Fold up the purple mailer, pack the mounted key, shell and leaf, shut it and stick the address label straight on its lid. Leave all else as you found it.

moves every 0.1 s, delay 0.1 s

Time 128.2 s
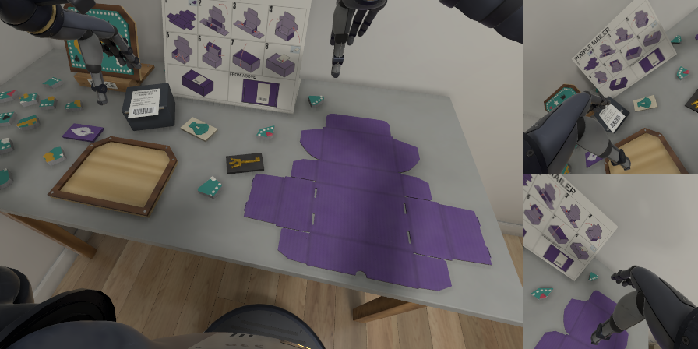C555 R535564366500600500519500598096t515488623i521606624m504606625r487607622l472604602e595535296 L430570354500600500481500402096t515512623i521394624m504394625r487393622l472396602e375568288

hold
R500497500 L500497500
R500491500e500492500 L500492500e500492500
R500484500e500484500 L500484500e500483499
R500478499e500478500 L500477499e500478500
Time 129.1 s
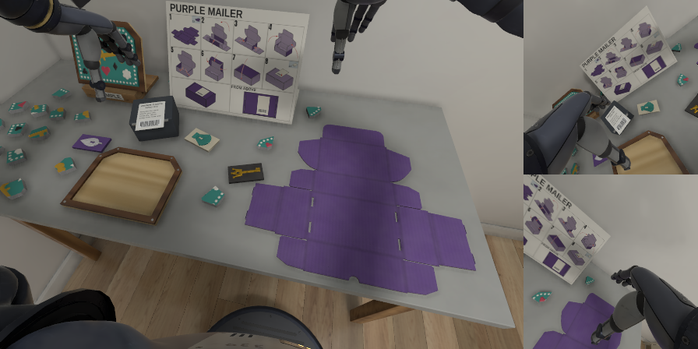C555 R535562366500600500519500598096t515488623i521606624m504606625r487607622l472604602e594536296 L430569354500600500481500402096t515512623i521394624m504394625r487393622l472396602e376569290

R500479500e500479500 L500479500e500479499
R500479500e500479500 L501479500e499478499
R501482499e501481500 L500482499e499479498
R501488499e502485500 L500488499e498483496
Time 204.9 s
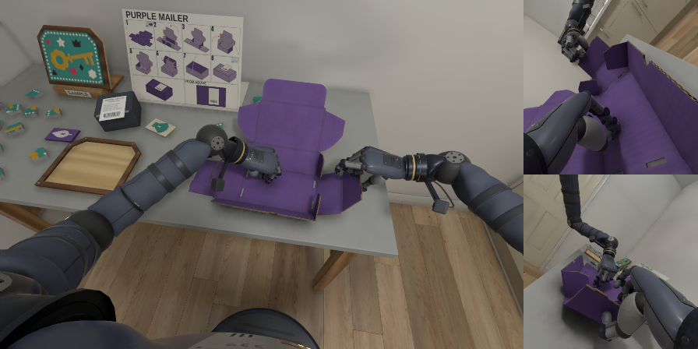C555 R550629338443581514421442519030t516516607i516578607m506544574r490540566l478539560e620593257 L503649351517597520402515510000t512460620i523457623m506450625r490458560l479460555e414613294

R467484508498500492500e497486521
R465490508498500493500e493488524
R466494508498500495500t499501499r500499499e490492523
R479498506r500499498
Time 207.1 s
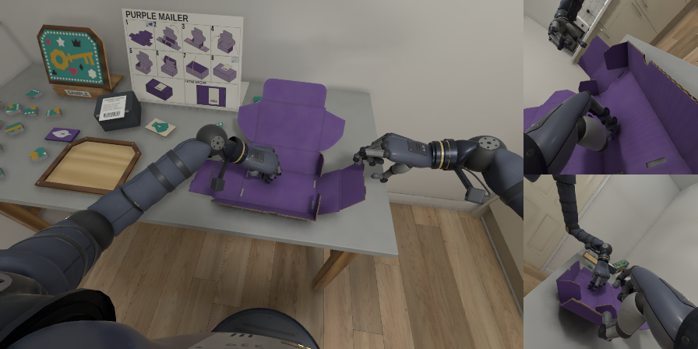C555 R559619336443581513421441518031t516515609i516580611m506544577r490540566l478539560e625587254 L504648351517597520402515510000t512460620i523457623m506450625r490458560l479460555e414613294

Rt499477512i505522510m500551544
Rt499481505i505511504m501552528
Rt500489500i505503501m502538508
Rt499495500i503503500m501518501
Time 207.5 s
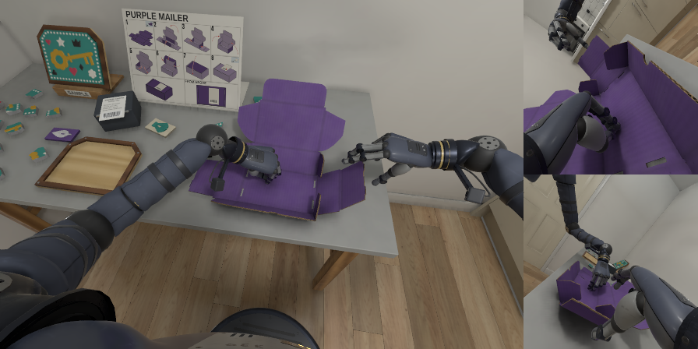C555 R559619336443581513421441518093t516491624i521603625m506594626r490540566l478539560e625587254 L504648351517597520402515510000t512460620i523457623m506450625r490458560l479460555e415613294

Rm500508499
Rt499499500
hold
hold
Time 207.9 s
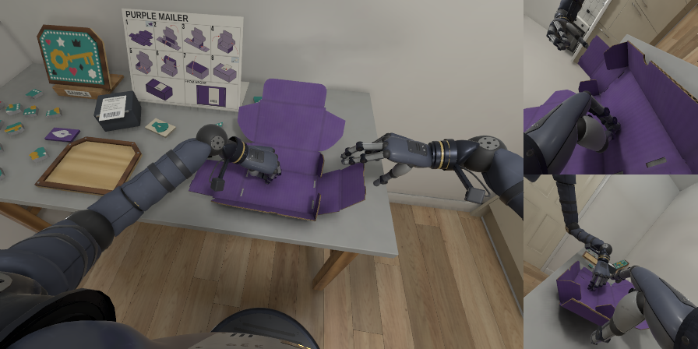C555 R559619336443581513421441518096t515488623i523605625m506606625r490540566l478539560e625587254 L504648351517597520402515510000t512460620i523457623m506450625r490458560l479460555e415613294

hold
R502499500t500501500i501499500m500498500
R514490494500501498500t500505501i501495500m500494500
R522480489499501494500t500504501i500495500
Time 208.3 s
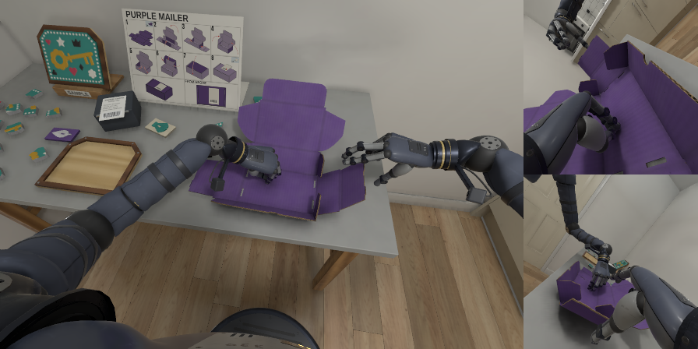C555 R560618336443581513421442518096t515489623i524602625m506605625r490540566l478539560e625587253 L504648351517597520402515510000t512460620i523457623m506450625r490458560l479460555e415613294

R506479492499502487500t500508501m500494500e513473493
R482485498498503479500t500507501i500496500m500494501
R465490504498504476500i500494500m500494500
R457493508499504477500t500504500i500494500m500495500 L498510498
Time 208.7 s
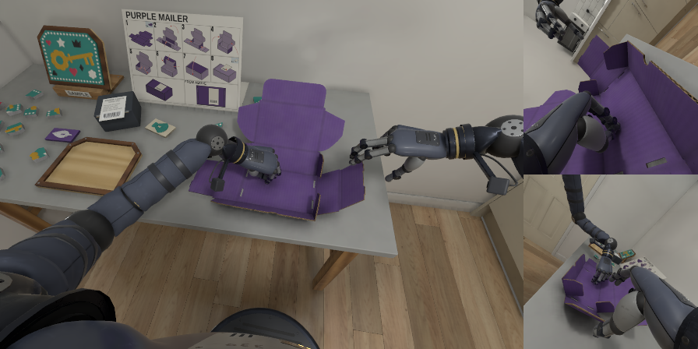C555 R560611333465593513410463523085t515497625i524597625m506597625r490540566l478539560e630577251 L503649351517597520402515510000t512460620i523457623m506450625r490458560l479460555e414613294

R454497511500503481500t500504500i500495500m500495500 L499498498
R454502513501501484500i500494500m500495500 L500484498
R454506513501500488500t500504500i500494500m500495500e475493544 L501471500i502496501
R454508513501499491500t500504500i500495500m500495500 L498466500500499500500t500489495i498506497m500507496
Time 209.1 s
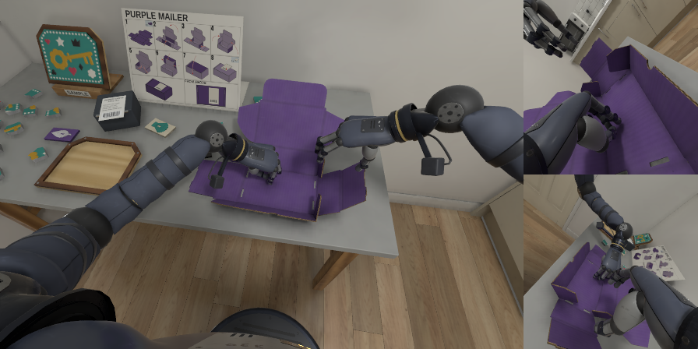C555 R540610337492599514404489525074t515501625i523589625m506591625r490540566l478539560e624572267 L503644350516597519401514510000t513461620i528448626m506451625r490458560l479460555e414612294

R454509513502498492500i500495500m500495500 L489471501494491501500t499510501i499499500m501499500r500501506l500501505
R457509513502498492500t500504500i500495500m500495500 L478478504489482501500t499509502i499498501
R474505508t500504500i500495500m500495500 L472481505487478501500t498511503
R491502502501500499500i500495500m500495500 L471482505486478502500t500505502i498500500
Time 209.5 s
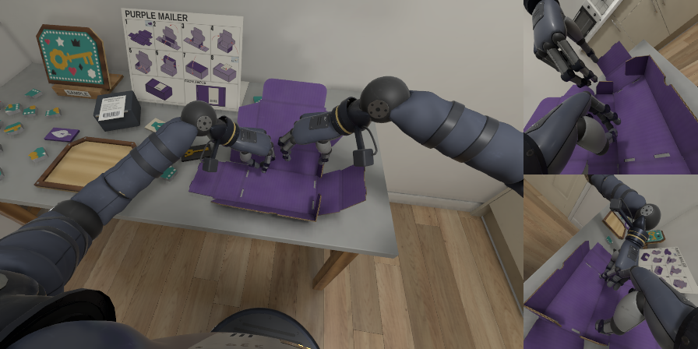C555 R522614343504599516403500523063t515506625i523583625m506585625r490540566l478539560e610571284 L497632351512599511401513490003t512467621i527448626m507450625r490460566l478461559e410609296

Rt500504500i500495500m500495500 L473482505486478501500t501501501
Rt500504500i500495500m500495500 L475484505487478500500t502499501
R501500500500500500500t500504500i500495500m500495500 L474490506487478499500t502493498i498505498m499504498r500500499l501500499
Rt500504500i500495500m500495500 L473495508488477498500t503480493i496512495m498510494r500500497l501500497
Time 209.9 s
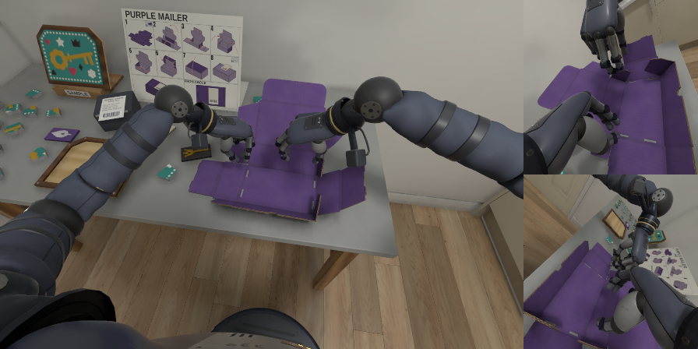C555 R521614343504598517403500523051t515511625i523576625m506578625r490540566l478539560e608571286 L483624353511599492413506452003t513468623i524449626m506450625r490459566l479461560e402604295

Rt500504500i500495500m500495500 L474500509490476496500t505470486i495517492m498515491
Rt500505500i500495500m500495500 L477503508492476495500t504474488i496513493m499513492r500500497
Rt500505500i500495500m500495500 L479507509493477494500t503485494i498509496m501508496r500500497l501500497
Rt500505500i500495500m501495500 L479510510493476493500t501493497i500505497m500504498
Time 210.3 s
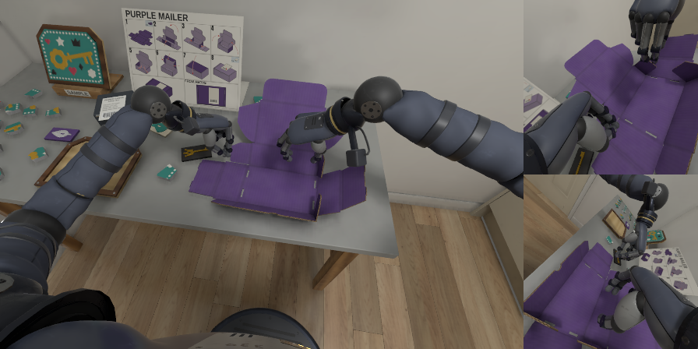C555 R522614343504598517403500523040t515516625i523570625m506572625r490540566l478539560e608571286 L473625356524596485436503423000t515458620i523454624m505455623r490460562l479461556e396605288

Rt500505500i500495500m501495500 L479513510494476493500t500501500i500501500m500499500r500500497
Rt500505500i500495500m500495500 L479514510495476493500t499509502i500496501m501496502r500500497l500500498
Rt500506500i500495500m500495500 L480514509495476493500i501497501m500496502l500500498
Rt500506500i500495500m500495500 L482513508495478493500i501498501r500499498l500499499
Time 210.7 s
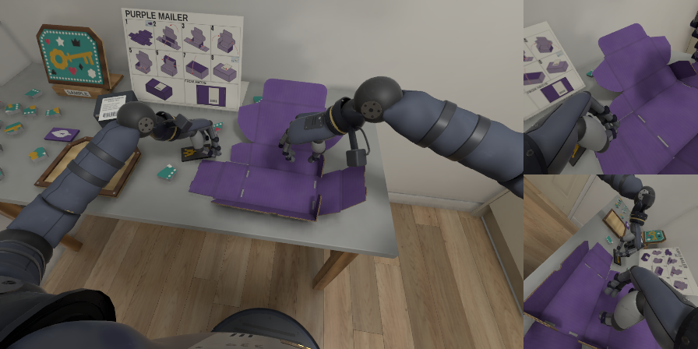C555 R522614343504598517403500523029t515521625i523564625m506566625r490540566l478539560e608571286 L465630360538592487464502407000t515462621i524452625m506453624r490460559l479461554e394607282

Rt500506500i500495500m500495500 L489508505497486496500t500497499i499502499m500502499r500498500l500499500
Rt500506500i500495500m500495500 L496503502t502481494i497509496m499509495l500499501
Rt500506500i500495500m500495500 Lt504470487i495515492m499514491r500499500l500499500
Rt500506500i500495500m500495500 Lm499512492r500499498l500499499
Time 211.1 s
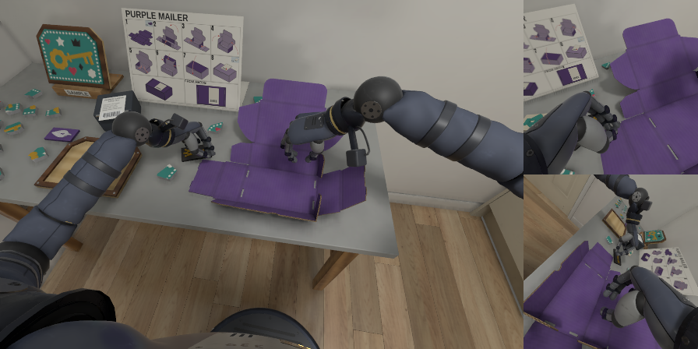C555 R522614343504598517403500523016t515528625i523558625m506560625r490540566l478539560e608571286 L461633362545589491481499402000t514460620i523454624m504454623r490458559l479460553e393609277

Rt500506500i500495500m500495500 Lt503484493i497508496m501507495l500499498
Rt500506500i500495500m500495500 Lt501493497i500505498m499504498r499499497l500499498
R500500499t500506500i500496500m500495500 Lt500502500i502502499m499499500l500499498
R501500499t500506500m500495500 Lt499510502i502497501m500496502r500499498l500499498
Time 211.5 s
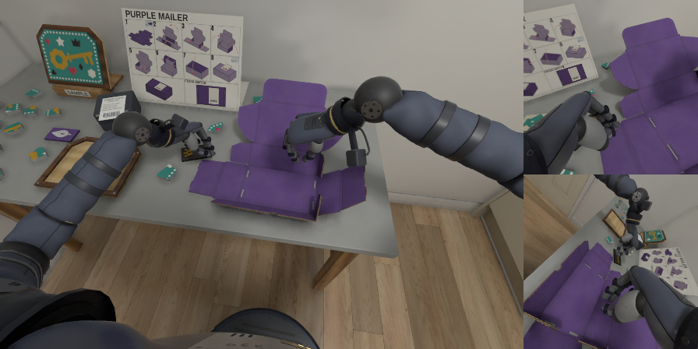C555 R522614343504598517403500523002t515536625i524552626m506553626r490540566l478539560e608571286 L462633362544589491481499402000t515458620i523452624m504454623r490457556l478458551e393609277

Rt500506500 Lm501496502r500499500l501500500
Rt500504499i500498499m500498499 Lt499508502r500501502l501501502
Rt501514494i498493497m499494496r500501498l501500498 Lt500497499i499502499m500502499r500502504l501502503
Rt502524489i497488495m499489494r500500497l501500497 Lt502482494i497509496m499509495l500501503
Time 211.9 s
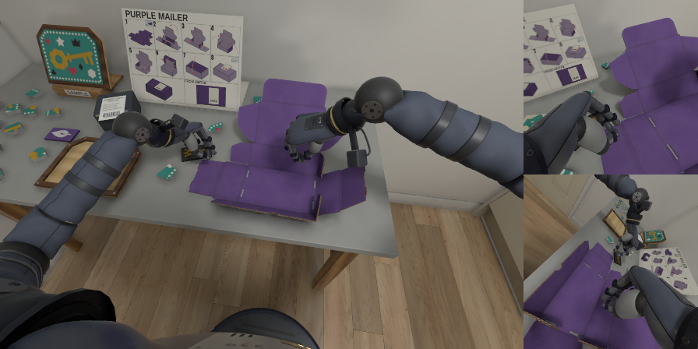C555 R522614343504598517403500523000t515540625i524551625m506550625r490540566l478539560e608571286 L462633362544589491480499402001t514466622i524450625m505451625r490457557l479458552e393609277

Rt502517493i498492497m499492496r500500497l501501497 Lt504470487i495515493m499514491r500500501l500500501
Rt501507498i499496499m499497499r500500497l501501497 Li496513494m500512492r500499498l500499499
Rt500501499i499499499m498500500r500500497 Lt502485494i497509496m501507496l500499498
R499514500i499499499r500500497l500500498 Lt501494497i499506497m499503498r500499497l500499498
